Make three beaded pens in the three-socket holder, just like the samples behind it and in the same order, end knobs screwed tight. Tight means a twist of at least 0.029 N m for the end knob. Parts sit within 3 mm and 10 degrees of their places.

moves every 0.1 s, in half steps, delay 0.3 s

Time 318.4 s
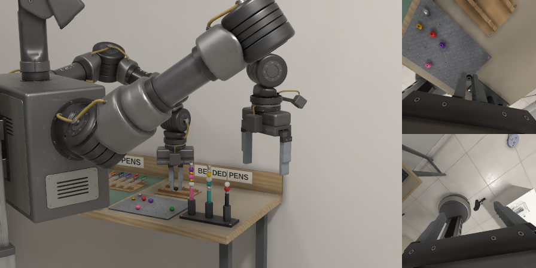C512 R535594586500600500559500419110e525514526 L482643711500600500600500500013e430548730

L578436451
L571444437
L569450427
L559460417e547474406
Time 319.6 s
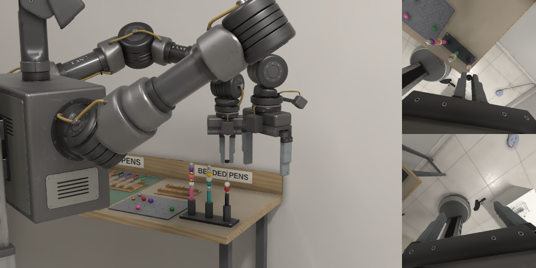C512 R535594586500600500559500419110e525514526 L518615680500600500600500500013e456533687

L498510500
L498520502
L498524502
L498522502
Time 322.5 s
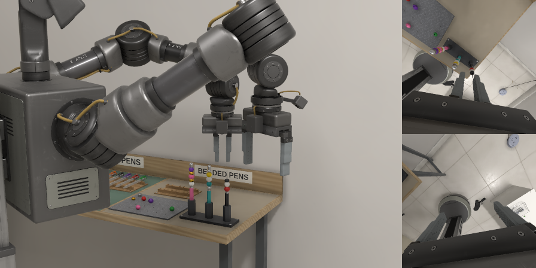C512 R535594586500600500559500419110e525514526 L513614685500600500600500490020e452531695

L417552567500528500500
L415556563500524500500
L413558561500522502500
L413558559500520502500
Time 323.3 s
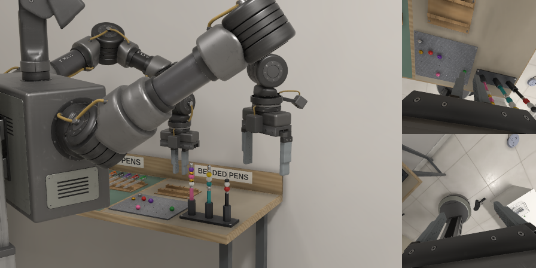C512 R535594586500600500559500419110e525514526 L481633712500600500588500452020e428535727

L418554547500516500500
L434544539500514500500
L452532528500510500500e454530524
L474516514
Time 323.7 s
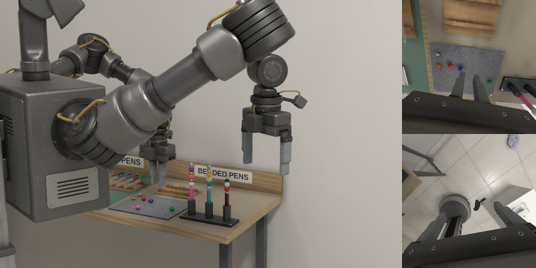C512 R535594586500600500559500419110e525514526 L464645723500600500581500441020e413544739

hold
L500500500
hold
hold
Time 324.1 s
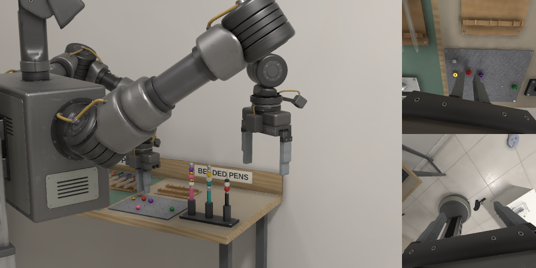C512 R535594586500600500559500419110e525514526 L453652729500600500576500436020e403551744

L500514500
L502528500
L502536500
L502530500
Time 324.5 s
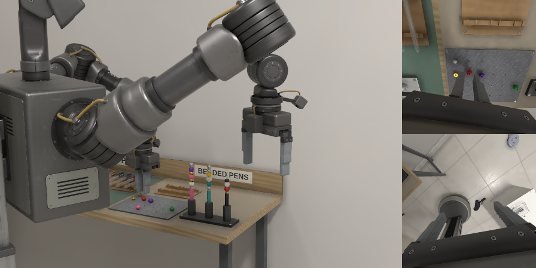C512 R535594586500600500559500419110e525514526 L453652729500600500576500436020e403551744

L500518500
hold
hold
L500500500500500500492
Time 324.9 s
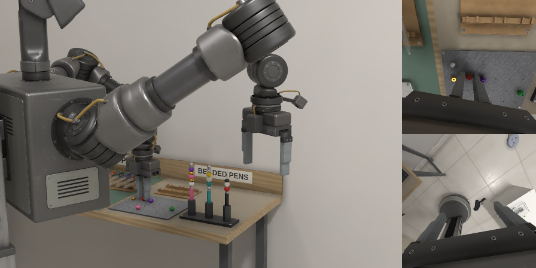C512 R535594586500600500559500419110e525514526 L453658729500600500577500436020e405555744

hold
hold
hold
hold
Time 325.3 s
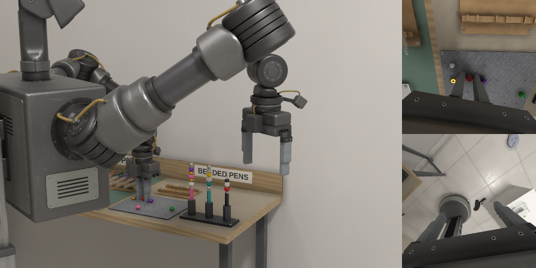C512 R535594586500600500559500419110e525514526 L453659729500600500577500436019e405556745

hold
L500478498
L504454498
L524432490
L546424480
L568424469
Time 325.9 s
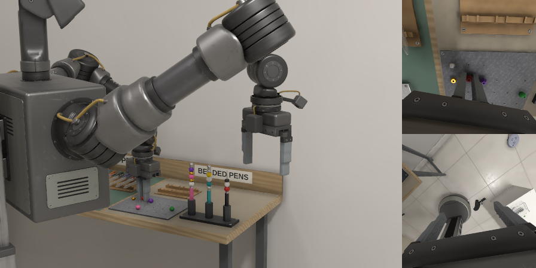C512 R535594586500600500559500419110e525514526 L453656729500600500576500436014e404553744

L578430465
L584434461e570456453
L584434459e570454447
L584436455
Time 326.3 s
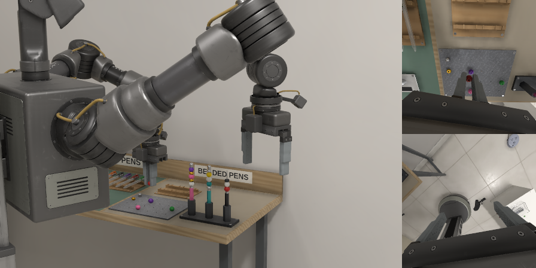C512 R535594586500600500559500419110e525514526 L461644725500600500577500436014e409546741

L582442449
L586448443
L583456437
L581462431
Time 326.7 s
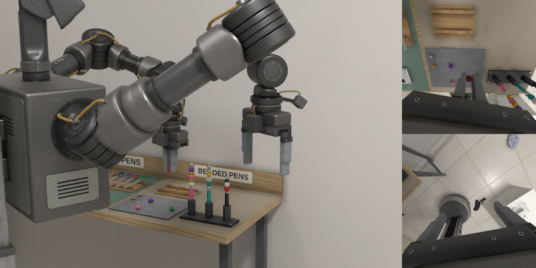C512 R535594586500600500559500419110e525514526 L480629716500600500577500436014e426537729

L579468425
L577472421
L575476419
L571482419
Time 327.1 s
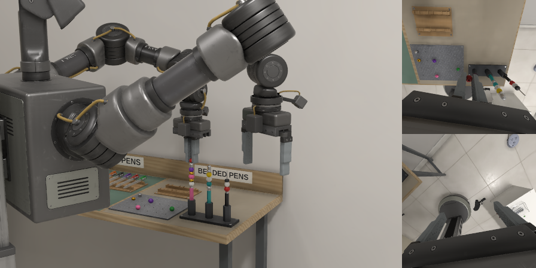C512 R535594586500600500559500419110e525514526 L494621705500600500577500436014e437534718

L565488425
L551492440
L536494456
L520496476
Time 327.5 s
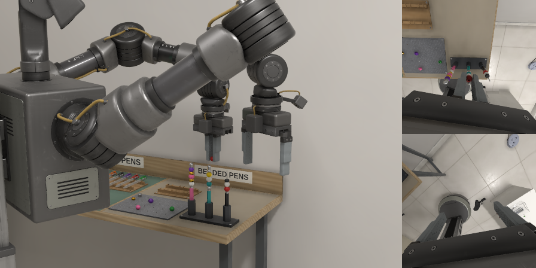C512 R535594586500600500559500419110e525514526 L510616690500600500577500436014e450534701

hold
hold
hold
hold
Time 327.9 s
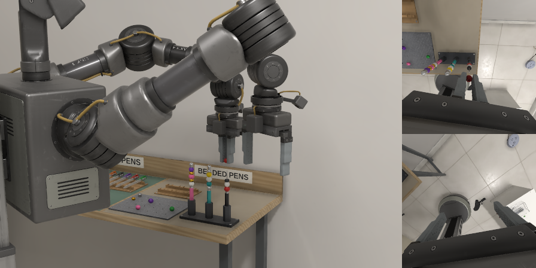C512 R535594586500600500559500419110e525514526 L518615680500600500577500436014e457535688

L498510502
L498520502
L498526504
L500526504
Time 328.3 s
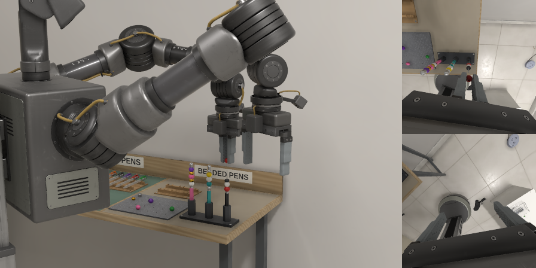C512 R535594586500600500559500419110e525514526 L518615680500600500577500436014e457535688

L500524502
L498524500
L498530500
L500534500
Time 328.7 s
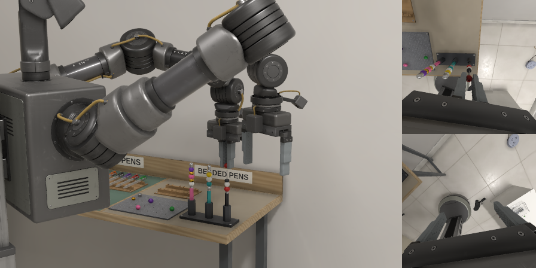C512 R535594586500600500559500419110e525514526 L518619681500600500577500436014e457538690

L500526500
hold
hold
hold
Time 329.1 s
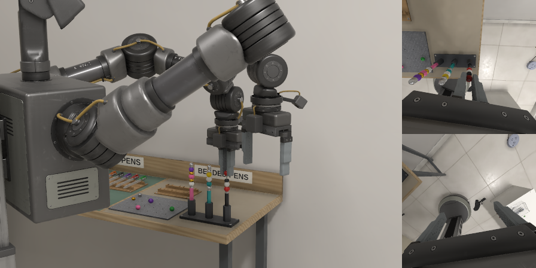C512 R535594586500600500559500419110e525514526 L518625681500600500577500436014e458542691

hold
hold
L500500500500500500507
hold
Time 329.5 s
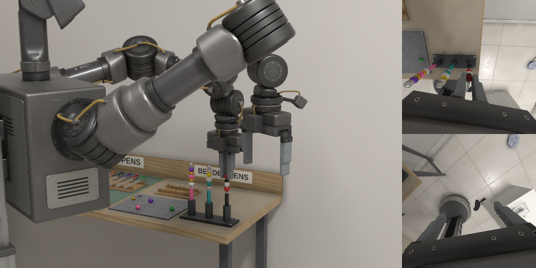C512 R535594586500600500559500419110e525514526 L518627680500600500577500436014e458542691

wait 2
L500492500
L500472500
L496448504e492460492
L484426512e478438502
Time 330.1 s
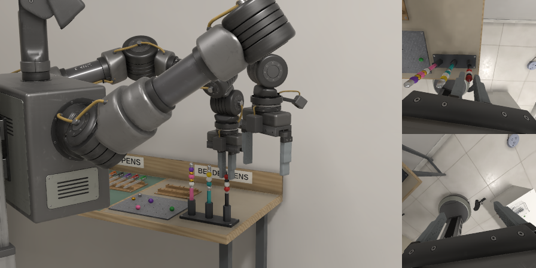C512 R535594586500600500559500419110e525514526 L518627680500600500577500436021e458542691

L466424528e462428522
L444458550e451448558
L427500569
L421532575
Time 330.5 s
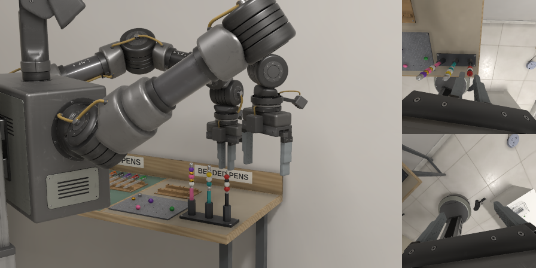C512 R535594586500600500559500419110e525514526 L517618681500600500577500436021e456535691

L423546571
L423552565
L421550561
L417550559
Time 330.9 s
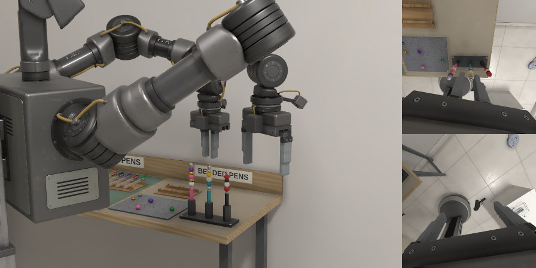C512 R535594586500600500559500419110e525514526 L504615693500600500577500436021e445529706

L414552557
L412554557
L414554557
L414554553
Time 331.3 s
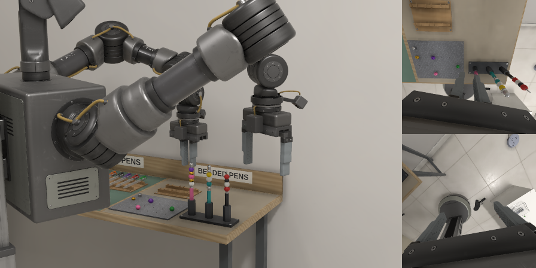C512 R535594586500600500559500419110e525514526 L486626707500600500577500436021e429535726

L412554553
L412552551
L414552549
L416550547
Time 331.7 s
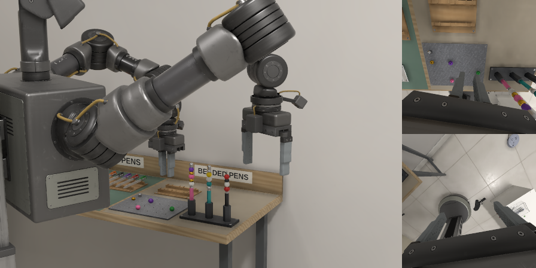C512 R535594586500600500559500419110e525514526 L471636716500600500577500436021e418540735

L424546543
L440536535
L458524522
L478512510
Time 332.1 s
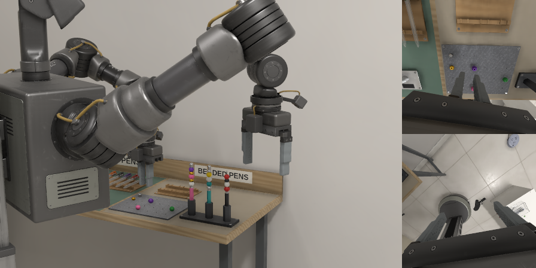C512 R535594586500600500559500419110e525514526 L454646726500600500576500436021e403547744

hold
hold
hold
hold
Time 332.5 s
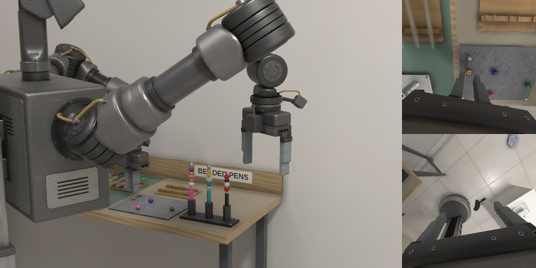C512 R535594586500600500559500419110e525514526 L444652731500600500577500436021e394551747

L502514502
L504530502
L502536502
L500532500e506530502
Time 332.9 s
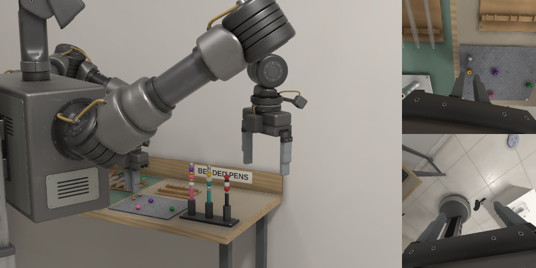C512 R535594586500600500559500419110e525514526 L444652731500600500577500436021e395551747

L500518500502500500500e502520502
Le498512502
hold
L500500498500500500490
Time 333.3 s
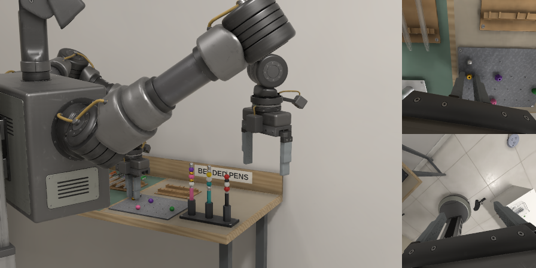C512 R535594586500600500559500419110e525514526 L445658731500600500577500436021e396556747

L500500500
hold
hold
hold
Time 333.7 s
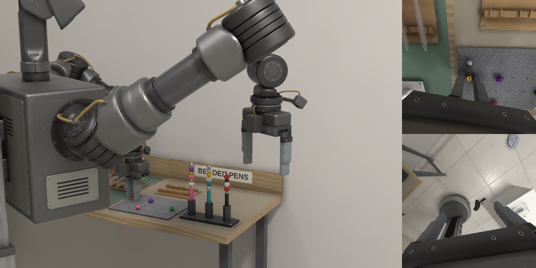C512 R535594586500600500559500419110e525514526 L445659731500600500577501436021e396557747

hold
L500476500500500500497
L506450498
L530430486
L556426472
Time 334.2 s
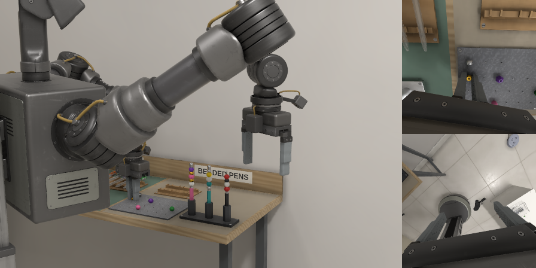C512 R535594586500600500559500419110e525514526 L445659731500600500577501436013e396557747

L580426461
L590432457e578454463
L594436457e584456455
L594438455e582460451
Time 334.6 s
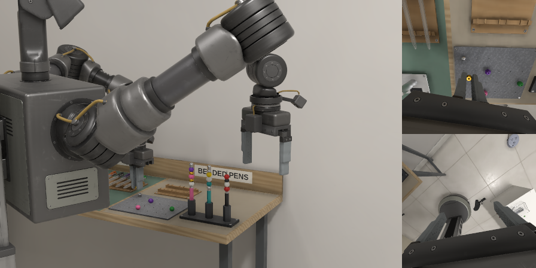C512 R535594586500600500559500419110e525514526 L450647729500600500577500436013e399550746

L594442451e580464447
L594444447
L593450441
L593454435
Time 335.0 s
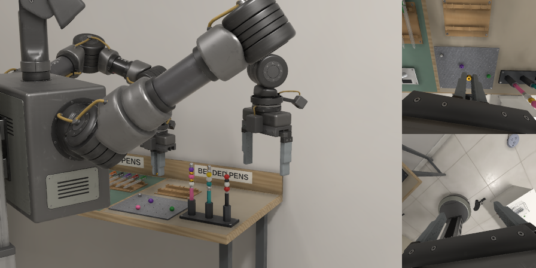C512 R535594586500600500559500419110e525514526 L468634721500600500577501436013e415542737

L591460431e577466415
L589464427e573466409
L587468423e573478405
L585474419e569494405
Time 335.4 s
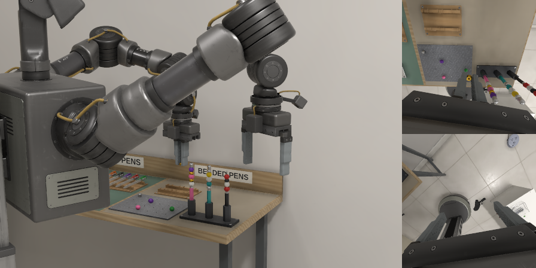C512 R535594586500600500559500419110e525514526 L489623708499600500577501436013e435535721

L579482419
L575486421
L559490433
L542494452
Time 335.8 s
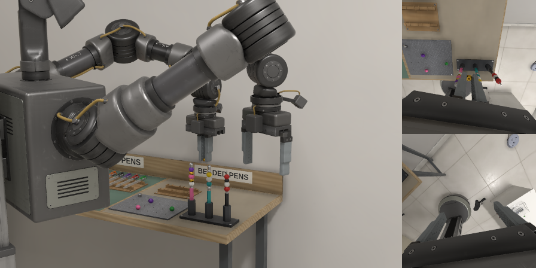C512 R535594586500600500559500419110e525514526 L504618694499600500577501436013e446532706

L522496476
hold
hold
hold
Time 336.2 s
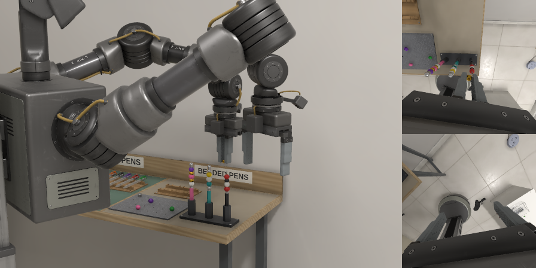C512 R535594586500600500559500419110e525514526 L517615681499600500577501436013e456534689

hold
L498508500
L498518500
L498522502
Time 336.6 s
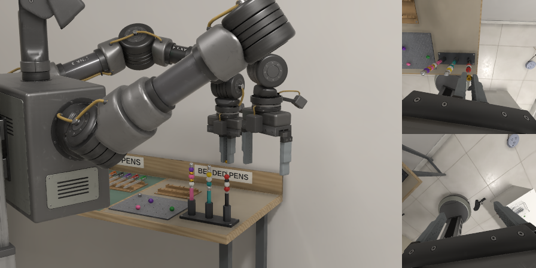C512 R535594586500600500559500419110e525514526 L518615680500600500577500436013e457534688

L498522504
L498520502
L498518500
L500516500
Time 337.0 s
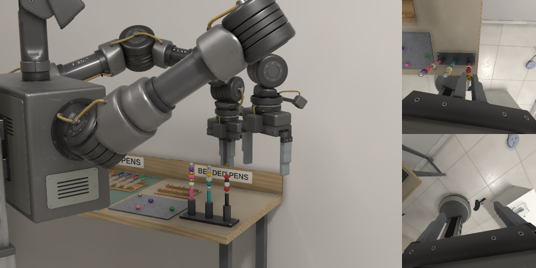C512 R535594586500600500559500419110e525514526 L518618680500600500577500436013e457536688

L500518500
hold
hold
L500500500
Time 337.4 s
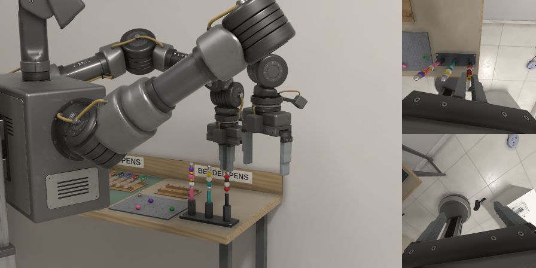C512 R535594586500600500559500419110e525514526 L518622680500600500577500436013e457538690

hold
hold
L500500500500500500508
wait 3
L498486502
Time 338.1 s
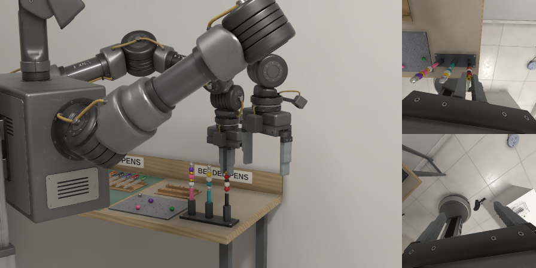C512 R535594586500600500559500419110e525514526 L518623680500600500577500436013e458539690

L496464502
L484454520
L462466546
L443492573498500500497
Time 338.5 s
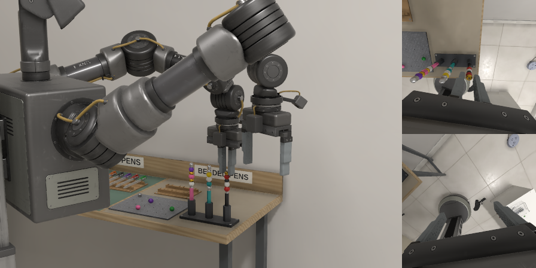C512 R535594586500600500559500419110e525514526 L518623680500600500577501436021e457539690

L433520587
L427540589
L425546585e439514591
L423548581e435510583
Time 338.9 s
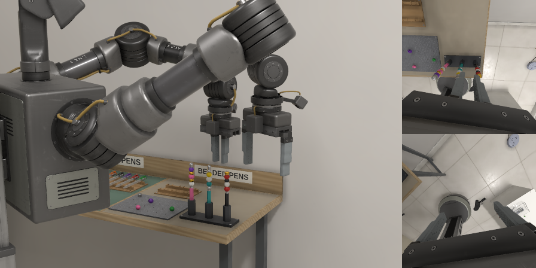C512 R535594586500600500559500419110e525514526 L511616688500600500577500436020e451533698

L421548577e433516579
L417548573e431522575
L415548571e429526571
L413550569e427524565
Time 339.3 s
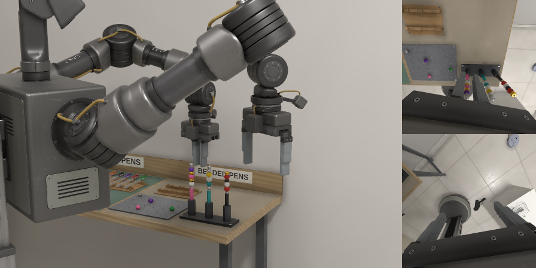C512 R535594586500600500559500419110e525514526 L497625705500600500577500436018e439535717

L411552565
L411550561
L409550561
L409550559
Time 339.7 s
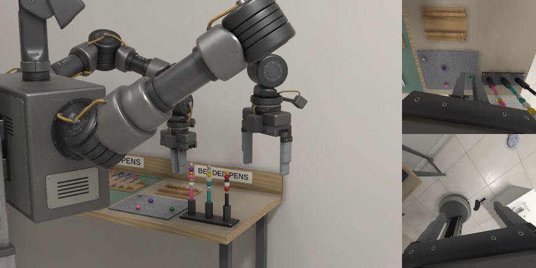C512 R535594586500600500559500419110e525514526 L480635719500600500577500436018e425540731

L410550557e414542545
L422542549e420540537
L440532537
L462520522502500500500
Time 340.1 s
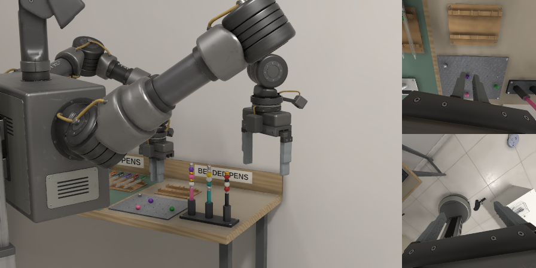C512 R535594586500600500559500419110e525514526 L462645731500600500577500436018e409546741

L484508510
hold
hold
hold
